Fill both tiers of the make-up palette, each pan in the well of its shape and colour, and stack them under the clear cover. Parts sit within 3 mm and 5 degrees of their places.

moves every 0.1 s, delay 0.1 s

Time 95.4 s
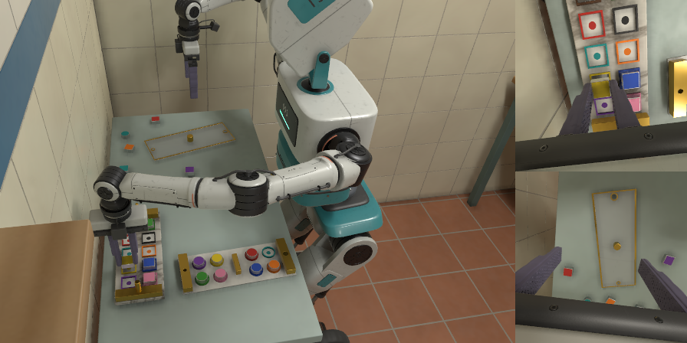C540 R459705602500600500522500402128e517634650 L432742444500600500598500519029e506670433

L499508501
L499509501
L500508500
L501507500
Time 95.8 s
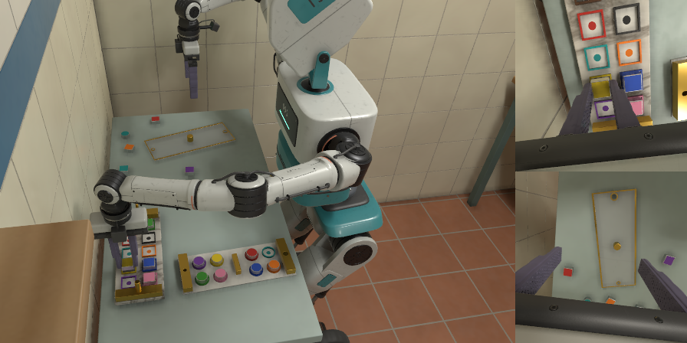C540 R459705602500600500522500402128e517634650 L431746445500600500598500518029e505672434

L500506500
L500503500
hold
hold
L500500500500500500510
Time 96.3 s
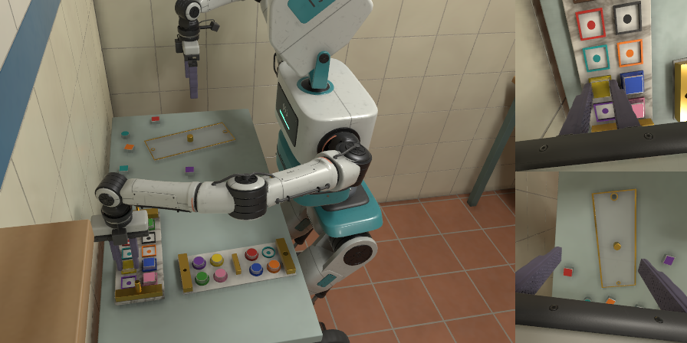C540 R459705602500600500522500402128e517634650 L431747444500600500598500518029e505672433

L500500500500500500509
hold
hold
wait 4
L500492501
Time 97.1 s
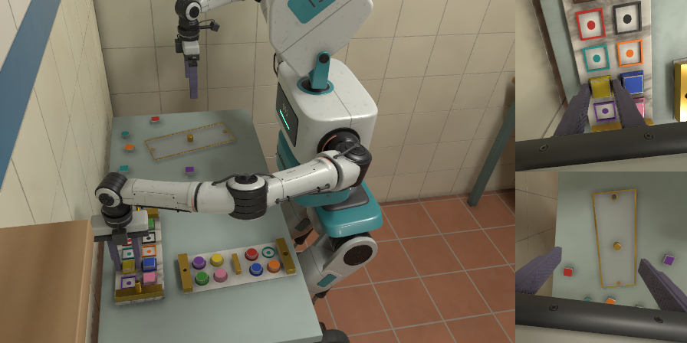C540 R459705602500600500522500402128e517634650 L431747445500600500598500518038e505672433

L501484506
L506482523
L511485539500501500506e504484500
L513490548500502500500e502485503
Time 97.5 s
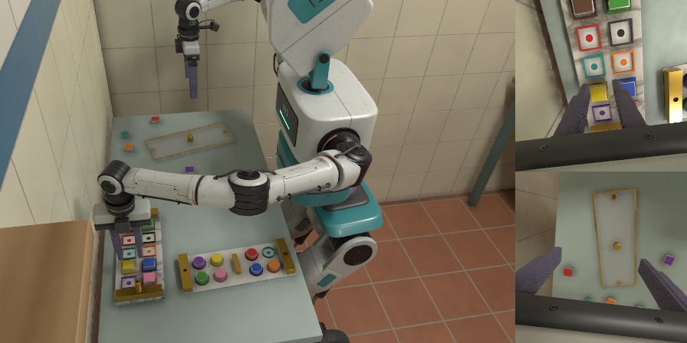C540 R459705602500600500522500402128e517634650 L434740454500600500598500517038e506667433

L514495552e498489507
L514499553500501500500e495492510
L514501553e493494513
L514501553501502500500e491495516
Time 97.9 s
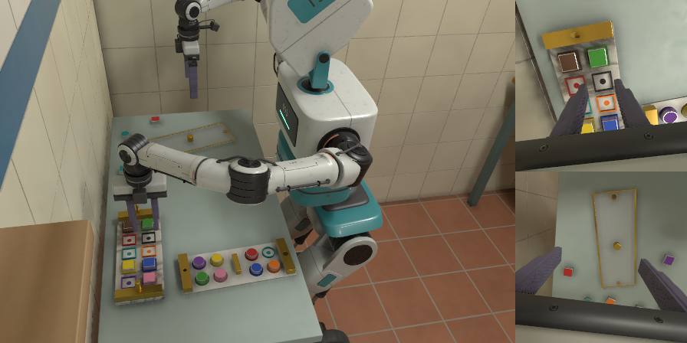C540 R459705602500600500522500402128e517634650 L441739476499600500599501516044e505663438

L514501553
L514501553501501499500
L514502552500501499500
L514503552500502500500
